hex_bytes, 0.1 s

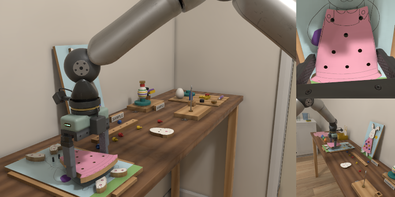R -142 286 578, 0 100 0, 48 0 88, 103. Camera 1129, 0 23 97, 100 1 0

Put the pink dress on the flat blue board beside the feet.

7FC802815800800800272
